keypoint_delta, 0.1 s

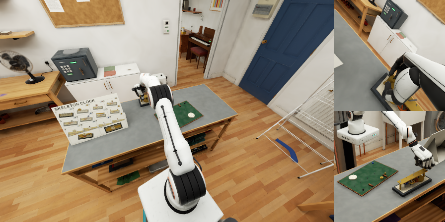R -262 695 860, 0 100 1, -63 0 78, 12, tips 25 43 154, 25 92 157, 9 62 105, -14 57 94, -31 55 84. Camera 783, 0 72 70, 100 0 0

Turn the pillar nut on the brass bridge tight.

R516502514505501495499501502t500500500i500499500m500500500r500500499l500500500
